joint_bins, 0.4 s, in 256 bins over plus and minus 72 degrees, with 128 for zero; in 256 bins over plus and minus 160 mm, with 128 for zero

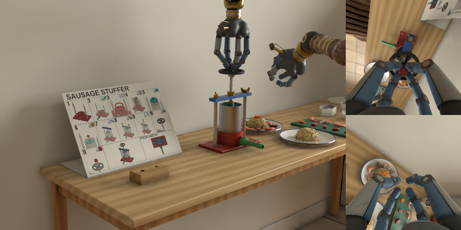R joints 76 -20 -35 109 7 -42 60, 582 -500 248, 70 -37 -61, -41 -91 8, 28, tips 0 -24 179, 24 0 179, 0 24 179, -23 0 179. L joints -4 63 -87 69 64 -85 -52, 625 -203 329, -2 3 -100, 59 81 1, 20, tips 0 21 177, 20 1 178, 0 -19 178, -20 1 178. Torso joints 661. Base. Camera -421 1428 591, 62 -75 -24, -77 -64 0

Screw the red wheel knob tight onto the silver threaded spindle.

128 128 128 128 128 128 128 36 128 128 128 128 128 128 128 128 128 128 128 128 129 134 118 131 133 134 55 7 128 128 128 128 128 128 128 128 128 128 128 128 129 128 128 128
